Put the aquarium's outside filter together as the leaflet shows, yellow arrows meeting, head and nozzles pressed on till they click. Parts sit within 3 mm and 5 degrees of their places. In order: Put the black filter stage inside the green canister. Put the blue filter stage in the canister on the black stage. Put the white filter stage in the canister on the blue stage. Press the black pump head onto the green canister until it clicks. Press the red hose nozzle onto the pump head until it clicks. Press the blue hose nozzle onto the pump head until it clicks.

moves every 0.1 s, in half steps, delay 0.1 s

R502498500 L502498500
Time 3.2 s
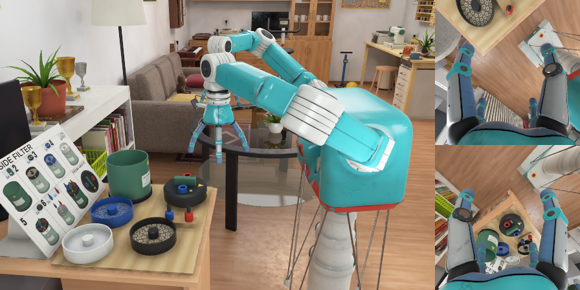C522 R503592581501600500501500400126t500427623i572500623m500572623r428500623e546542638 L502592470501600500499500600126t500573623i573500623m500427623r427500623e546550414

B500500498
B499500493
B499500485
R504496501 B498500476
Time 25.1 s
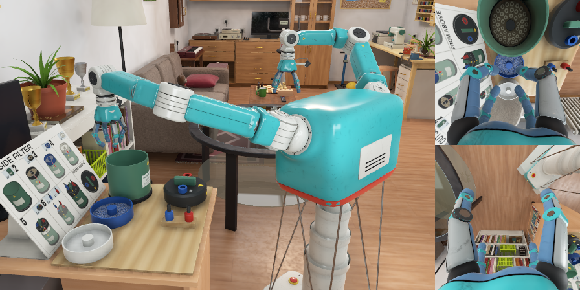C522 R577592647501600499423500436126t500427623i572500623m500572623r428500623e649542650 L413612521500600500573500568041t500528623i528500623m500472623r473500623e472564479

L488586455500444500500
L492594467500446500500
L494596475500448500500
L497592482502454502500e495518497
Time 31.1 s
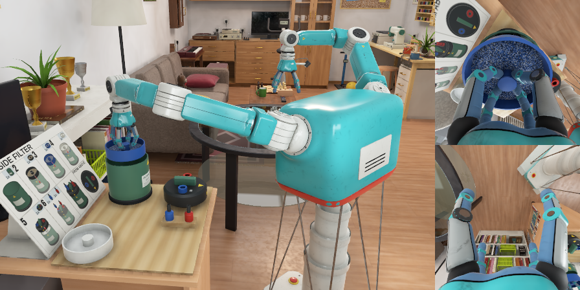C522 R577592647501600499423500436126t500427623i572500623m500572623r428500623e649542650 L419620545500600500517500599024t500518622i519500622m500480622r481500623e470565493

L502524500
L502526498e498502500
L500534498
L500546500
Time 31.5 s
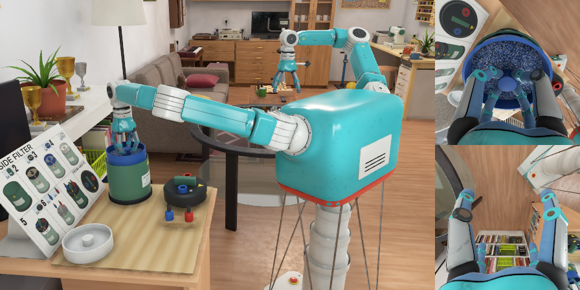C522 R577591647501600499423500436126t500427623i572500623m500572623r428500623e649541650 L419626545500600499517501599024t500518622i519500622m500480622r481500623e469567493

L502560500
L500562500
L500556498
L502546498
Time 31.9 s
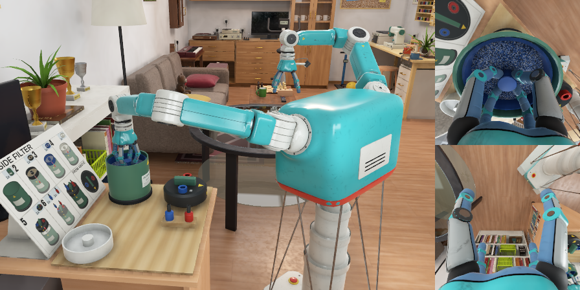C522 R577592647501600499423500436126t500427623i572500623m500572623r428500623e649542650 L419640546500600499517500599024t500518622i519500622m500480622r481500623e468572494

L502532500
L502518500
L500506500
hold
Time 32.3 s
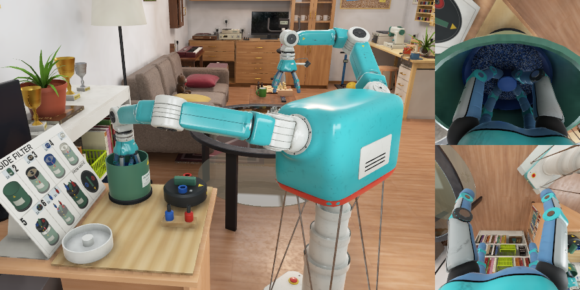C522 R577592647501600499423500436126t500427623i572500623m500572623r428500623e649542650 L419647546500600500517500599024t500518622i519500622m500480622r481500623e467574494

L502496498
hold
Lt500476484i465500475m499535474r536500474
Lt500491496i486500494m500514494r514500494
Lt500501500i501500500m500499500r499500500
Lt500502500i502500500m500498500r498500500
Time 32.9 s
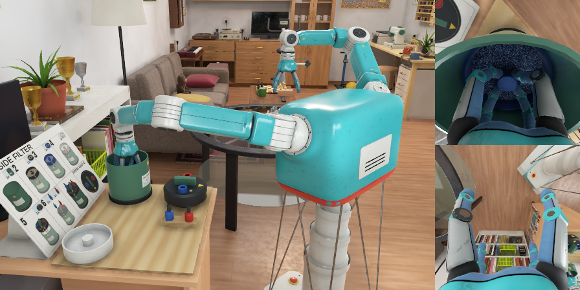C522 R577592647501600499423500436126t500427623i572500623m500572623r428500623e649542650 L419647546500600500517500599027t500520622i520500623m500479623r480500623e467574494

Lt500503500i503500500m500497500r498500500
Lt500503500i503500500m500497500r497500500
Lt500506500i506500500m500495500r494500500
Li505500500
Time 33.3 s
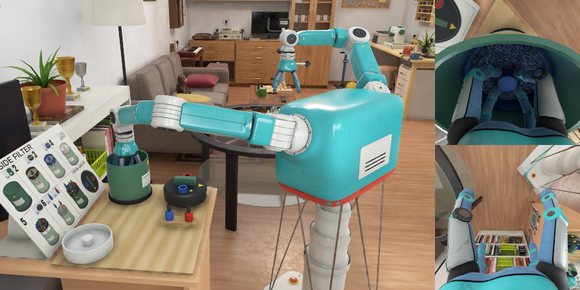C522 R577592647501600499423500436126t500427623i572500623m500572623r428500623e649542650 L419647546500600500517500599035t500524623i524500623m500475623r476500623e467574494

hold
hold
L500494498
L500480498t500500501
L502460500
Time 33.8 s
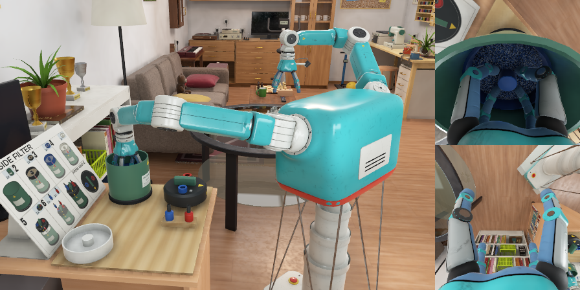C522 R577592647501600499423500436126t500427623i572500623m500572623r428500623e649542650 L419646545500600499517500599041t500527623i527500623m500473623r472500623e467574494

L502434500
L502416498
L501418492
L499430482
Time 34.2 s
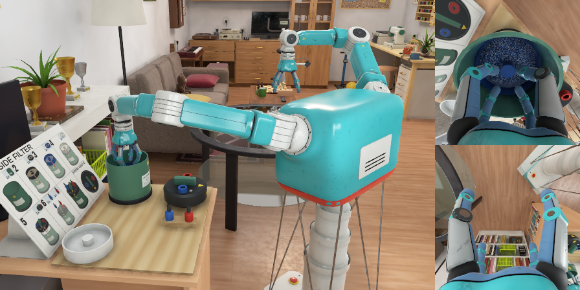C522 R577592647501600499423500436126t500427623i572500623m500572623r428500623e649542650 L419632545500600500517500599041t500527623i527500623m500472623r472500623e469568492

L493448457
L488462429
L484480407e513490443
L481494398e514494441
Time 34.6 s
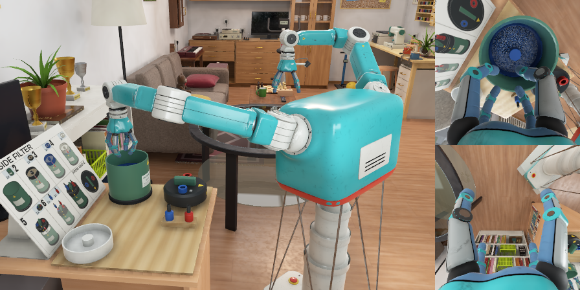C522 R577592647501600499423500436126t500427623i572500623m500572623r428500623e649542650 L417622534500600500517500599041t500527623i527500623m500472623r472500623e471565483

L481506398
L481518398
L481528400
L482532404
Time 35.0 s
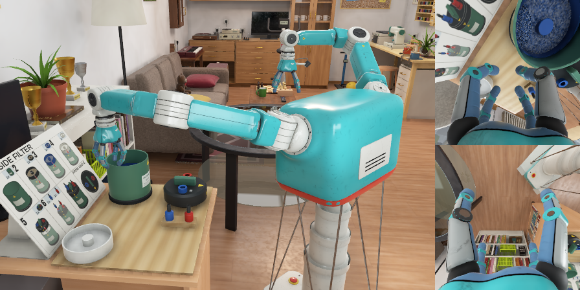C522 R577592647501600499423500436126t500427623i572500623m500572623r428500623e649542650 L412625512500600500517500599041t500527623i527500623m500472623r472500623e474567471

L482538406
L482546406
L482550408
L483552412
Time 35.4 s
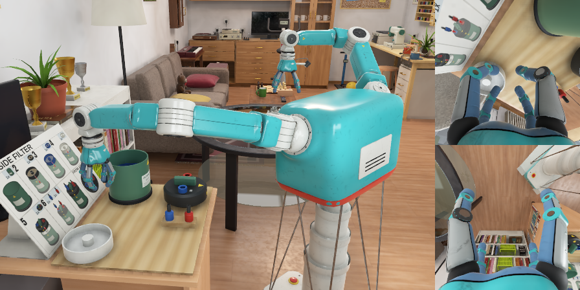C522 R577592647501600499423500436126t500427623i572500623m500572623r428500623e649542650 L408634491500600500517500599041t500527623i527500623m500472623r472500623e475570465

L484554419
L486552427
L489538445
L494524465
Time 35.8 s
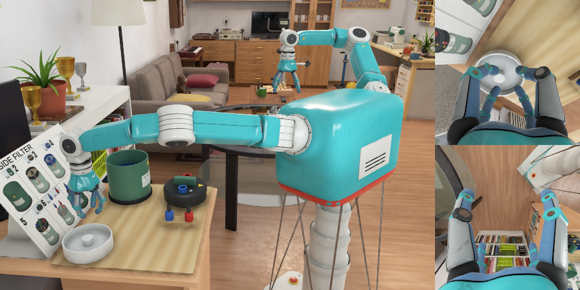C522 R577592647501600499423500436126t500427623i572500623m500572623r428500623e649542650 L405646474500600500517500599041t500527623i527500623m500472623r472500623e474575464

L497510484
hold
hold
L502498500
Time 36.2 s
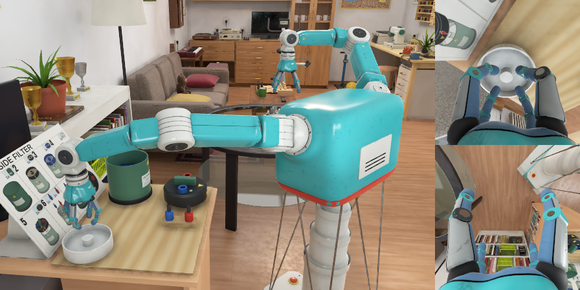C522 R578592647501600499423500436126t500427623i572500623m500572623r428500623e649542650 L404648471500600500517500599041t500527623i527500623m500472623r472500623e474576465

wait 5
L500498500
hold
hold
hold
L506504489
L510514478
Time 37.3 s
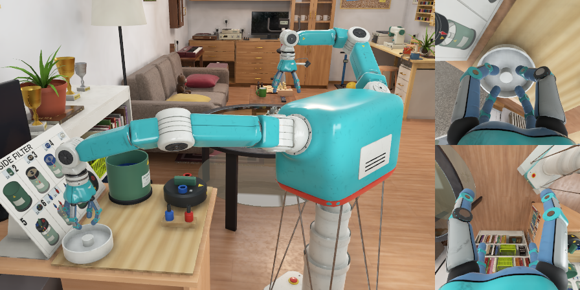C522 R577592647501600499423500436126t500427623i572500623m500572623r428500623e649542650 L405649471500600500517500599041t500527623i527500623m500472623r472500623e474576464

L512528476
L511536480
L506536489
L501530496
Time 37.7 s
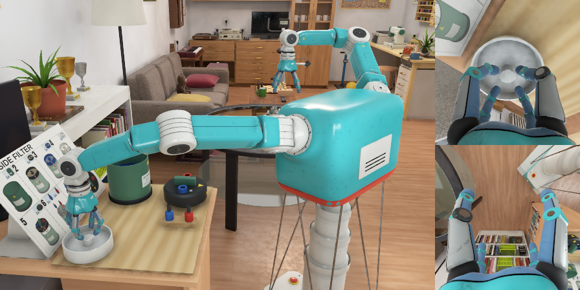C522 R578592647501600499423500436126t500427623i572500623m500572623r428500623e649542650 L407657467500600500517500599041t500527623i527500623m500472623r472500623e475578463

L500524498
L502518500
L502510500
hold
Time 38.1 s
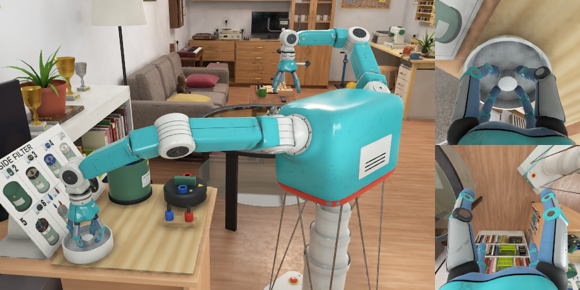C522 R578592647501600499423500436126t500427623i572500623m500572623r428500623e649542650 L407661467500600500517500599041t500527623i527500623m500472623r472500623e474580464

hold
Lt500495500i496500500m500503500r504500500
Lt500494500i495500500m500504500r505500500
Lt500494500m500504500r505500500
Lt500494500i495500500m500504500r505500500
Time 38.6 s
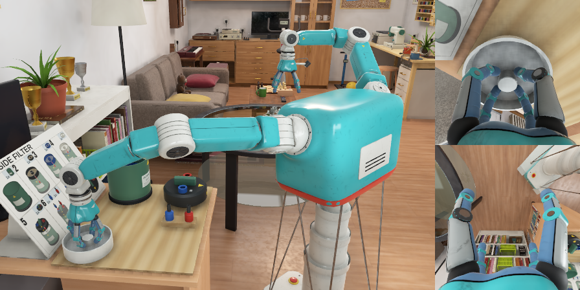C522 R578592647501600499423500436126t500427623i572500623m500572623r428500623e649542650 L407661467500600500517500599033t500522624i524500623m500476623r476500623e474580464

Lt500494500i495500500m500504500r505500500
Lt500499499i495500500m500504500r505500500
Lt500500499i495500500m500499500r501500500
Lt500485493i482500491m500519491r519500490
Lt500472483i466500476m500535477r535500475
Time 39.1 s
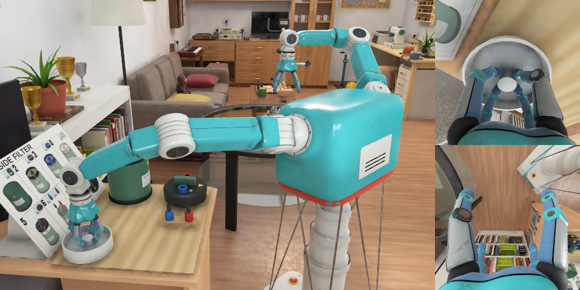C522 R578592647501600499423500436126t500427623i572500623m500572623r428500623e649542650 L407661467500600500517500599030t500520623i520500624m500477623r478500624e474580464

Lt500471481i464500471m500537473r538500471
L502494500t500475484i468500476m500534477r534500476
L502478500t500476485i468500477r534500477
L500458502
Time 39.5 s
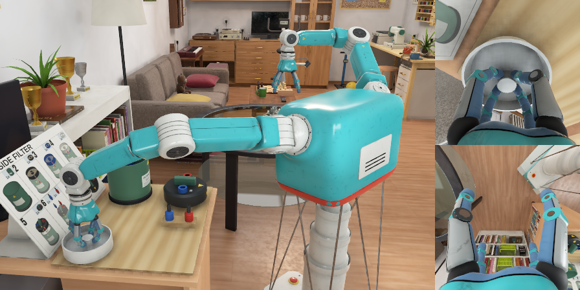C522 R577592647501600499423500436126t500427623i572500623m500572623r428500623e649542650 L407661467500600499517501599025t500517622i518500622m500478622r480500622e474579463

L503434518
L508416533
L510408549t500473482i465500473m500538473r537500472
L512412561t500471479i462500468m500541468r540500467
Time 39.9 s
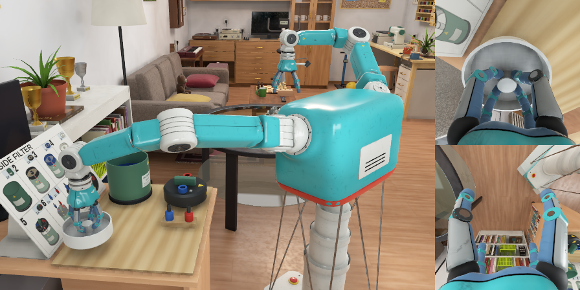C522 R577592647501600500423500436126t500427623i572500623m500572623r428500623e649542650 L407646472500600500517500599025t500517622i518500622m500478622r480500622e477573460

L512418571t500468476i459500463m500543463r543500463
L513426577
L514432585e494480523
L515440589
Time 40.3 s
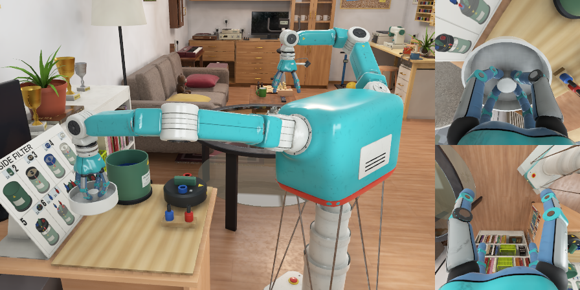C522 R577592647501600500423500436126t500427623i572500623m500572623r428500623e649542650 L410629488500600499517501599024t500516622i518500622m500478622r480500622e477568462

L516448595
L518458596
L517466601
L517476603
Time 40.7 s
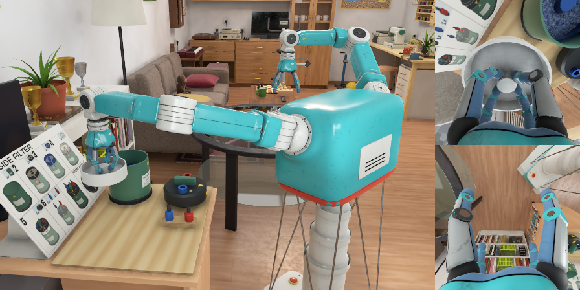C522 R577592647501600500423500436126t500427623i572500623m500572623r428500623e649542650 L413619509500600499517501599024t500516622i518500622m500478622r480500622e474566471

L518486604
L518494604e487492565
L517504601
L515508591
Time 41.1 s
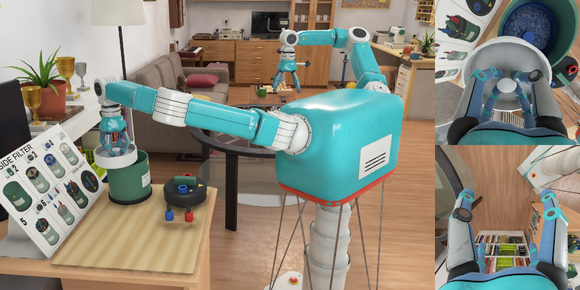C522 R577592647501600500423500436126t500427623i572500623m500572623r428500623e649542650 L417617532500600499517501599024t500516622i518500622m500478622r480500622e471565485

L512510569
L509508543
L505504519
hold
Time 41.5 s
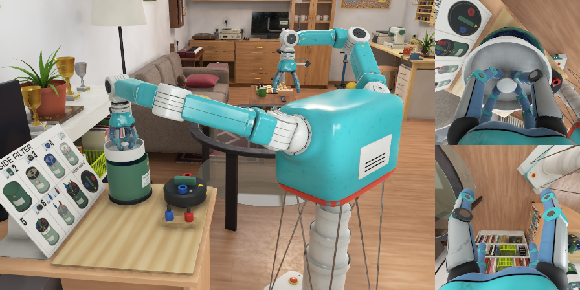C522 R577592647501600499423500436126t500427623i572500623m500572623r428500623e649542650 L419620545500600499517501599024t500516622i518500622m500478622r480500622e469566493

hold
L502496498
Lt500469477i459499462m500543462r542499463
hold
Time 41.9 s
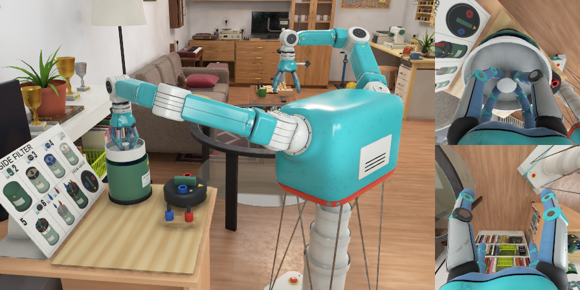C522 R577592647501600499423500436126t500427623i572500623m500572623r428500623e649542650 L419620546500600500517500599024t500516622i518500622m500478622r480500622e469566493

L502500500
L500510500
L500518502
L500520502
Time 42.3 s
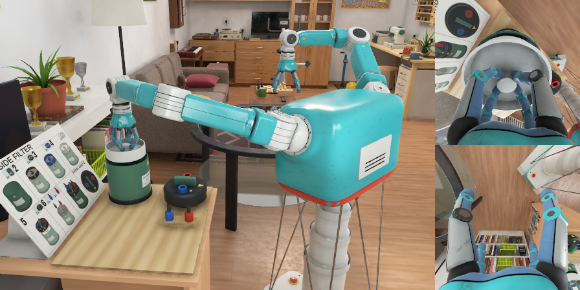C522 R577592647501600499423500436126t500427623i572500623m500572623r428500623e649542650 L419622546500600499517501599024t500516622i518500622m500479622r480500622e469567493

L502526500
L502536498i459499462r542499463
L500542498i459499462r542499463
L500542498i459499462r542499463
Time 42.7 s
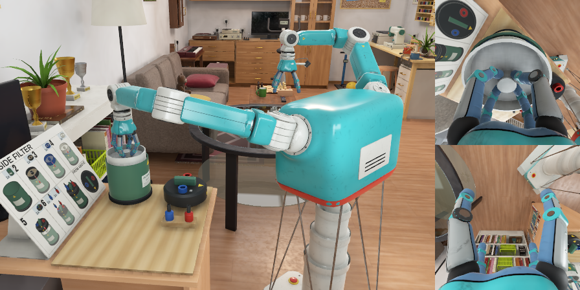C522 R577592647501600499423500436126t500427623i572500623m500572623r428500623e649542650 L419630546500600499517500599024t500516622i518500622m500479622r480500622e468570493

L502532500i459499462r542499463
L502520500i459499462r542499463
L502510498i459499462r542498463
Li459498462m499543462r542498463
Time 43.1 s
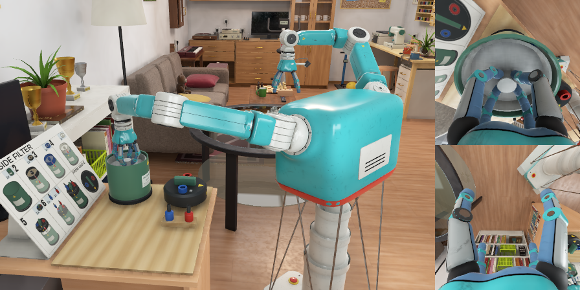C522 R577592647501600499423500436126t500427623i572500623m500572623r428500623e649542650 L419637546500600500517500599024t500516622i518500622m500479622r480500622e468572493

Li459498462m499543462r542498463
Li459498462m499543462r542498463
Li459498462m499543462r542498463
L502496500t500483490i475499484m499527485r526499485
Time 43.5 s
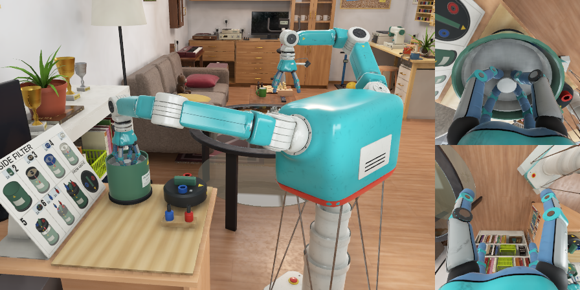C522 R577592647501600499423500436126t500427623i572500623m500572623r428500623e649542650 L419637546500600500517500599024t500516622i518500622m500479622r480500622e468572493

Lt500499500i499500500m500501500r501500500
Lt500501500i501500500m500499500r499500500
Lt500502500i502500500m500498500r498500500
Lt500503499i503500499m500497499r497500499
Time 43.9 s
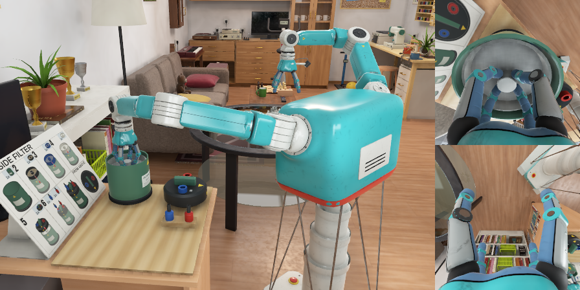C522 R578592647501600499423500436126t500427623i572500623m500572623r428500623e649542650 L419637546500600500517500599029t500519623i521500623m500476623r478500623e468572493

Lt500509500i508500500m500493500r493500500
Lt500514500i512500500m500488500r488500500
Lm500491501r491500501
Lt500506500m500496500r495500500
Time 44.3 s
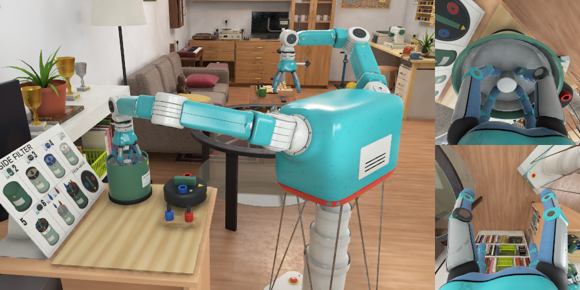C522 R577592647501600499423500436126t500427623i572500623m500572623r428500623e649542650 L419637546500600500517500599048t500530623i529500623m500468623r470500623e468572493

hold
L500488498m500501500
L500474498
L504454499500498500500
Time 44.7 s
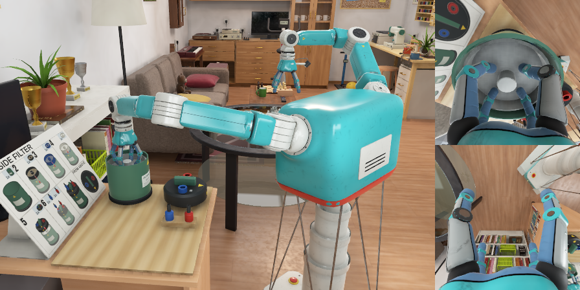C522 R577592647501600499423500436126t500427623i572500623m500572623r428500623e649542650 L419636546500600500517500599053t500533623i533500623m500466623r467500623e468571493

L508440497500494500500
L521438494500486500500e509470484
L543448493500478500500e513468467
L561464490500470500500e515472455
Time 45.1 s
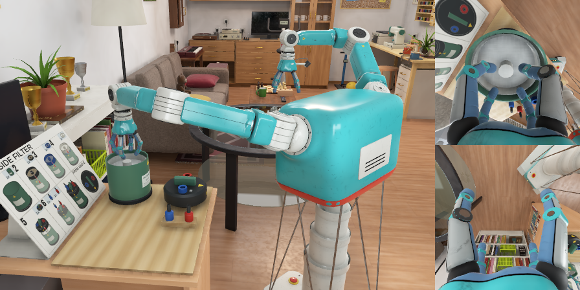C522 R577592647501600499423500436126t500427623i572500623m500572623r428500623e649542650 L422624545500600500510500600053t500533623i533500623m500467623r467500623e470565489

L571480488500468500500
L573494488500466500500
L569506490502466500500
L567514491502466500500
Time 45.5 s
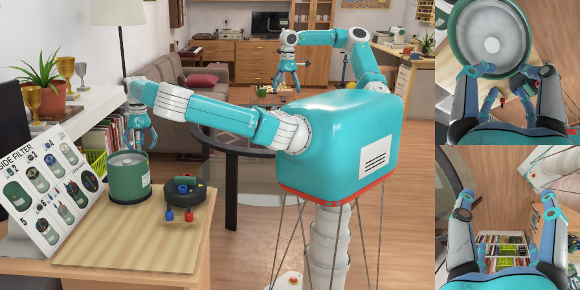C522 R577592647501600499423500436126t500427623i572500623m500572623r428500623e649542650 L437621543500600500485500599053t500533623i533500623m500467623r467500623e473562479

L565520489500466498500
L565526489500466498500
L565532489500466500500
L563538489500466500500
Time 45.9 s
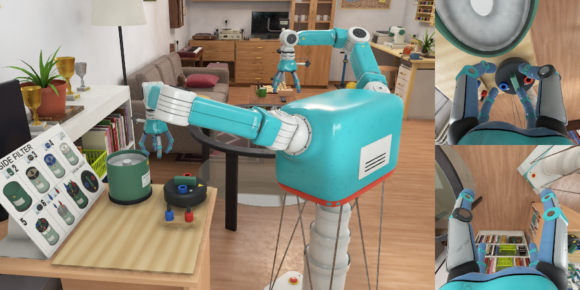C522 R577592647501600499423500436126t500427623i572500623m500572623r428500623e649542650 L452627541500600500461500592053t500533623i533500623m500467623r467500623e475563472

L561542490500468500500
L553538491500474500500
L539528493502482498500
L524516496502488498500
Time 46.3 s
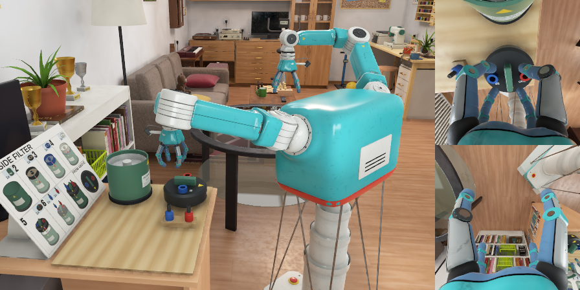C522 R577592647501600499423500436126t500427623i572500623m500572623r428500623e649542650 L464635539500600500442500582053t500533623i533500623m500467623r467500623e475564469

L512506498
hold
hold
hold
hold
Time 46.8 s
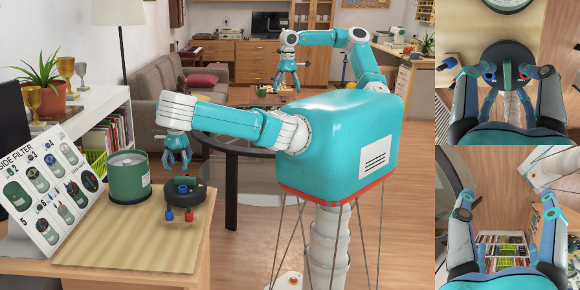C522 R577592647501600499423500436126t500427623i572500623m500572623r428500623e649542650 L466637539501600500439500579053t500533623i533500623m500467623r467500623e475565469

L514504498
L528514495500498502500
L530528495500494502500
L526540496500494500500
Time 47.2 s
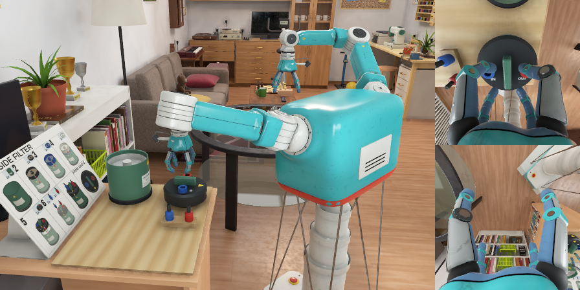C522 R578591647501600500423500436126t500427623i572500623m500572623r428500623e649542650 L470641538500600500437500578053t500533623i533500623m500467623r467500623e475565469

L514538498
L504532499
L502526500e496500511
L502522498
